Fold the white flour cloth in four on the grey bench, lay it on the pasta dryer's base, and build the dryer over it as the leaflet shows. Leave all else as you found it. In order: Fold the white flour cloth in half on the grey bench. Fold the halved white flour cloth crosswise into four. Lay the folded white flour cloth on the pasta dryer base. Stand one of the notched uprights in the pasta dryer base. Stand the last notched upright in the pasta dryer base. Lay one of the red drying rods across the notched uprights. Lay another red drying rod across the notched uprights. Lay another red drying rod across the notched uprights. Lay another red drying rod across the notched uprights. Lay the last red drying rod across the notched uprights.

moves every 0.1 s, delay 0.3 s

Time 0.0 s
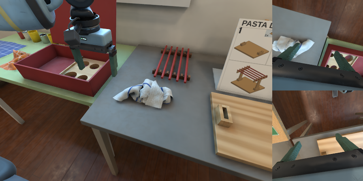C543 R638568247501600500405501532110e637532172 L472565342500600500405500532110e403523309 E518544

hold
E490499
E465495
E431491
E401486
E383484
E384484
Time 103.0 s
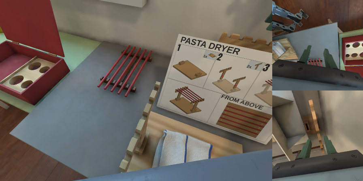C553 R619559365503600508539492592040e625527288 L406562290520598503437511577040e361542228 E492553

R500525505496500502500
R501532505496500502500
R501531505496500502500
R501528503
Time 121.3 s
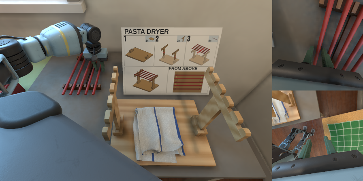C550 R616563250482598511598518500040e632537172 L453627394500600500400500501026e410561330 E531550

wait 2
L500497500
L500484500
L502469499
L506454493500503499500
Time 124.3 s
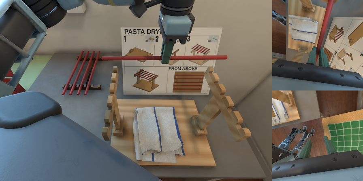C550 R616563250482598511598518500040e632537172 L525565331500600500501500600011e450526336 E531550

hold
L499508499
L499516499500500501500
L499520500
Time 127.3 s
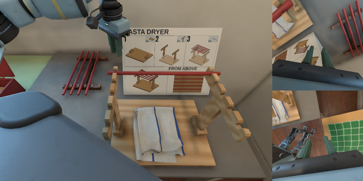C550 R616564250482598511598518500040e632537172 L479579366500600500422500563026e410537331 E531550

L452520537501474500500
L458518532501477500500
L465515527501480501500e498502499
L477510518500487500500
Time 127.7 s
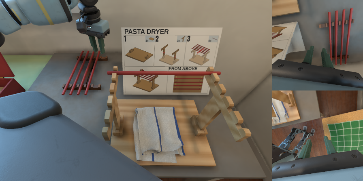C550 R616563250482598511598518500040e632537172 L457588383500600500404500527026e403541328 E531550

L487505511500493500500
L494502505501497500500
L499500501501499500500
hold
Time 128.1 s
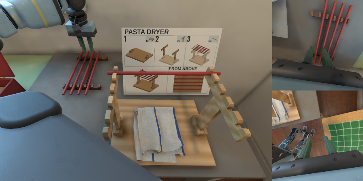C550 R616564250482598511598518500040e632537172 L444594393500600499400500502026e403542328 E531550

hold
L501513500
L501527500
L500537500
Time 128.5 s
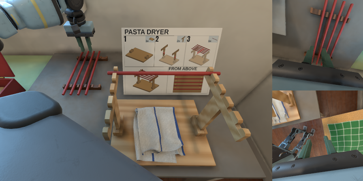C550 R616564250482598511598518500040e632537172 L443594393500600500400500500026e402542328 E531550

L500539501500500501500
L500538500
L501534500
L500529500e504507502
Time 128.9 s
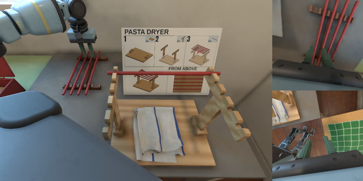C550 R616564250482598511598518500040e632537172 L443606393500600500400500500026e403547328 E531550

L500526500
L500523500
L500520499
L500512500
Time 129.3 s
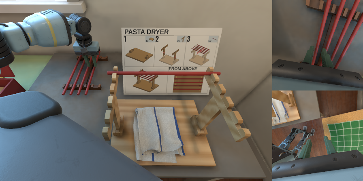C550 R616564250482598511598518500040e632537172 L443621394499600500400499500026e405551329 E531550

hold
hold
hold
L500500500500500500474
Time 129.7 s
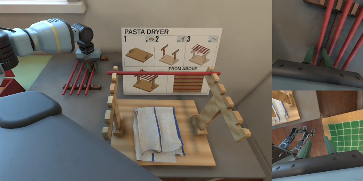C550 R616564250482598511598518500040e632537172 L444628394499600500400499500026e406553329 E531550

hold
hold
hold
hold
hold
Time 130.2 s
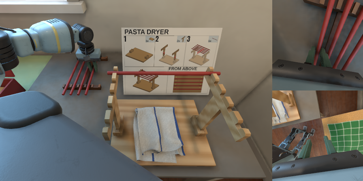C550 R616564250482598511598518500040e632537172 L444627394499600500400499500011e406553330 E531550

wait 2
L500491500
L500476500
L503462493500502500500
L509453481500504500500
L514451471499506500500e482481490
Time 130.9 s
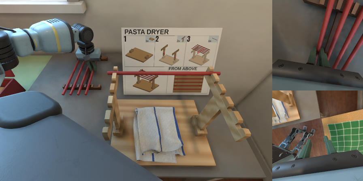C550 R616564250482598511598518500040e632537172 L444625394499600500400499500011e405552329 E531550

L518453463499507500500
L520456459499507500500
L521457459499508500500
L521456458499508500500
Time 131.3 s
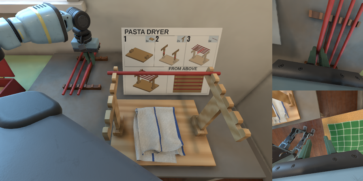C550 R616563250482598511598518500040e632537172 L448605384499600501400499507011e398544325 E531550

L521456458499508500500
L521457458499508500500
Re500501500 L521457458499508499500e504484501
L523458459499509499500
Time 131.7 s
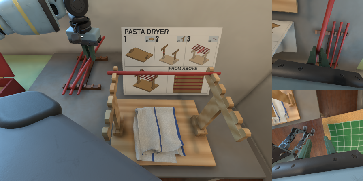C550 R616563250482598511598518500040e632537172 L457586366499600501402499518011e394540323 E531550

L528461459499511500500
L535471463499517500500
L543483469499526500500
L549493475499531500500e539486517
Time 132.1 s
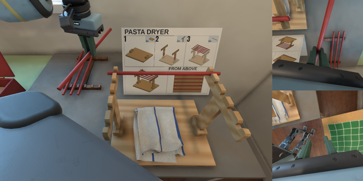C550 R616564250482598511598518500040e632538173 L466568349500600501405500531011e398534324 E531550

L553497477499533500500e545487517
L554498478499533500500e548489515
L554499478499533499500
L553500478500533499500
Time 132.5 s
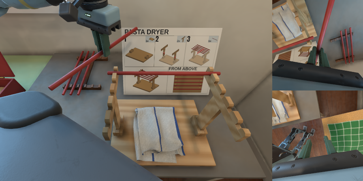C550 R616563250482598511598518500040e632537172 L485561336499600501424499564011e414528331 E531550

L552499478500533499500
L549501479500532499500
L544503482500529499500e543499500
L533510486500522499500e531501499
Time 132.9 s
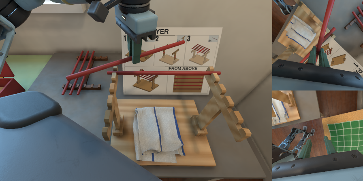C550 R616563250482598511598518500040e632537173 L508560327500600500464500593011e437525336 E531550

L518519493500510500500
L506519497
L501510500
L500502500
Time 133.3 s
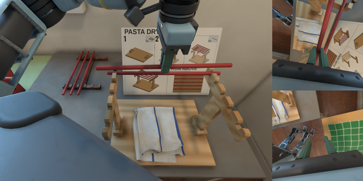C550 R616564250482598511598518500040e632538173 L524564320500600500501500600011e451527336 E531550

hold
hold
L500508500
L500517500
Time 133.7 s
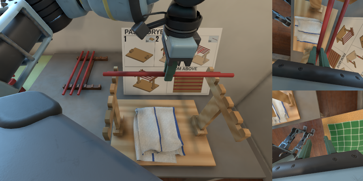C550 R616564250482598511598518500040e632538173 L525568320500600500501500600011e452528336 E531550

L500521500
L500518500
L500511500
L500504500
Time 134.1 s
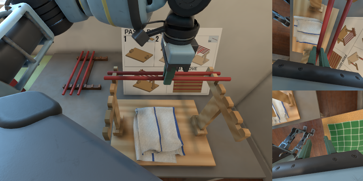C550 R616564250482598511598518500040e632538172 L525573319500600500501500600011e452531337 E531550

hold
hold
L500500500500500500515
hold
hold
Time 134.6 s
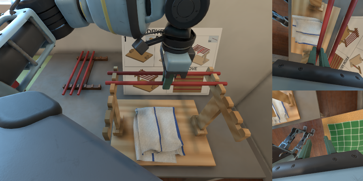C550 R616564250482598511598518500040e632538172 L526576320500600500501500600011e451533337 E531550

hold
L500497500
L500484500
L498470502500499500500
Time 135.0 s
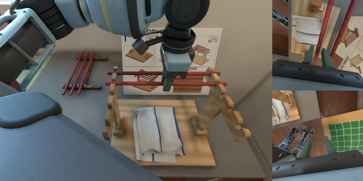C550 R616564250482598511598518500040e632538172 L526577320500600500501500600026e451533337 E531550

L487466512500493500500e485483498
L473471524500487500500e472487499
L461487535500482500500e459496500
L455504540500479500500e453507500
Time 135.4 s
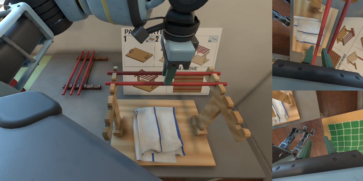C550 R616564250482598511598518500040e632538173 L523566322500600500497500600026e449528336 E531550

L453512542500477500500e452512498
L452512543500477501500e455510495
L453511542500477501500
L453512542500477500500
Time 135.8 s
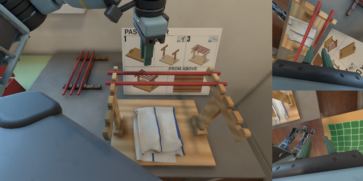C550 R616564250482598511598518500040e632538172 L505565338501600500467500594026e430529336 E531550

L453513542500478500500
L453514542501478501500
L452517539501476501500e472509490
L453521536501476500500e474507489
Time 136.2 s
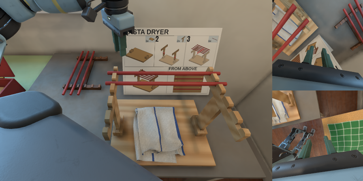C550 R616564250482598511598518500040e632538172 L485570356501600499437501578026e414534332 E531550

L452523535500476500500
L452525535500475500500
L452526535501475501500
L454525534501476501500
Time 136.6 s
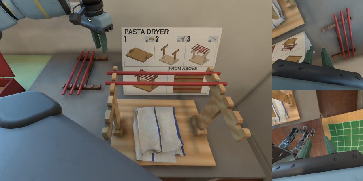C550 R616563250482598511598518500040e632538173 L464579372501600500414501551026e403538328 E531550

L456523532501477500500
L460521528501480500500e496502498
L470516521500485500500e500501500
L482509514500490500500
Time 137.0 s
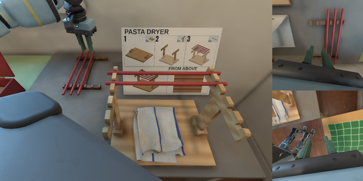C550 R616563250482598511598518500040e632538172 L444590387500600500401500517026e398542325 E531550

L492505507501495501500
hold
hold
hold
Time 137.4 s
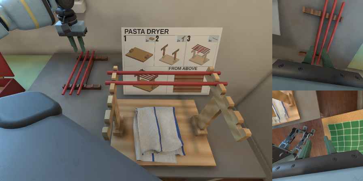C550 R616563249482598511598518500040e632537172 L434594393500600500400500500026e398543325 E531550

L500512501
L501526501
L501536500
L501539500
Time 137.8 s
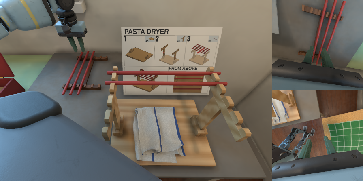C550 R616563250482598511598518500040e632537173 L434596393500600500400500500026e398543325 E531550

L500537500
L500534500500501499500
L500529500
L500525500500500500500
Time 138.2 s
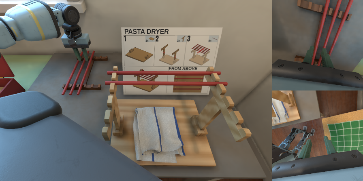C550 R616563250482598511598518500040e632537172 L435612394500600500400500500026e399549326 E531550

L500523500e505504503
L501520500
L500511501
hold
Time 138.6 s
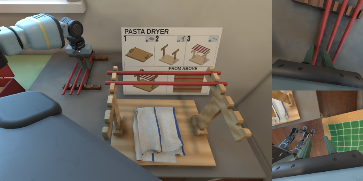C550 R616563249482598511598518500040e632537172 L435624394500600500400500501026e401552327 E531550

hold
hold
L500499500500500500474
hold
hold
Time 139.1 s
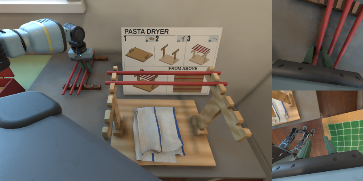C550 R616563249482598511598518500040e632537172 L435627394500600500400500501026e401553327 E531550

hold
hold
hold
L500492500
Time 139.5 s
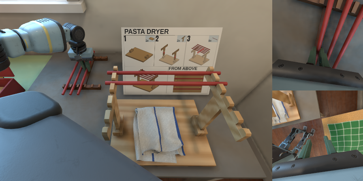C550 R616563249482598511598518500040e632537172 L435627394500600500400500501011e401553327 E531550

L501477499
L504462493500502500500
L510453481499506500500
L515452470499509500500
L519454463500512500500
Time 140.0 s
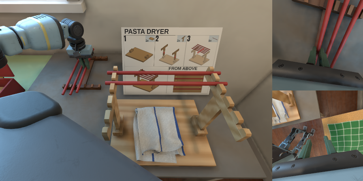C550 R616563249482598511598518500040e632537172 L435618392500600500400500502011e399550326 E531550

L521456459500513500500
L522457457499514500500
L522457457498514500500e491488493
L522457458499513500500
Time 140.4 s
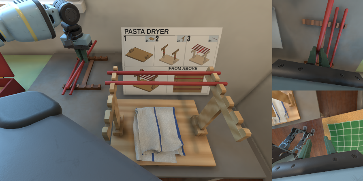C550 R616563249482598511598518500040e632537173 L443598378500600501402500518011e391545320 E531550

L523457458499513500500
L523458457499514500500
L529463458499516499500
L538472460499519500500
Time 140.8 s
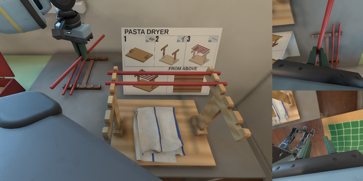C550 R616563250482598511598518500040e632538173 L452579360500600501407500537011e389541319 E531550

L546481463499522500500e530485519
L553489465499525500500e538484522
L555493467499525500500e543485522
L556495467499525500500
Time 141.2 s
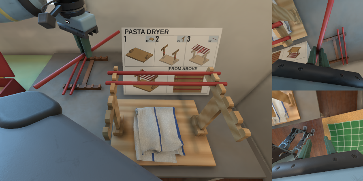C550 R616563250482598511598518500040e632538173 L467567343500600501421500561011e397536324 E531550

L555495468499525499500
L556494468499525499500
L555495468500525499500e558489511
L555495468500525499500e560488506
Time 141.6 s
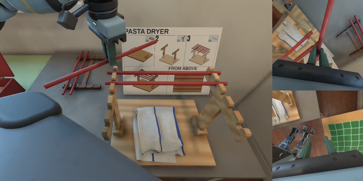C550 R616563249482598511598518500040e632537173 L491564329500600500449500586011e417529333 E531550

L553496469500524499500e558491502
L551499470500525500500e558494498
L539506478500519500500e544500497
L522516487500509499500e522506499
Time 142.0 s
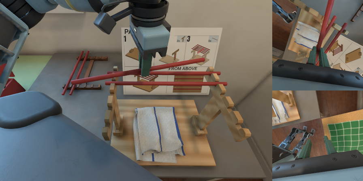C550 R616563250482598511598518500040e632538173 L514562315500600500484500599011e443525336 E531550

L507518496
hold
L500501500
hold
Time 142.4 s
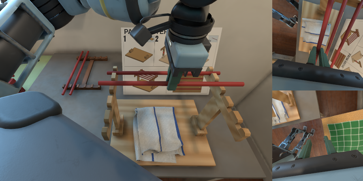C550 R616563249482598511598518500040e632537173 L525567308500600500501500600011e455526335 E531550

hold
L500509500
L500517500
L499520500
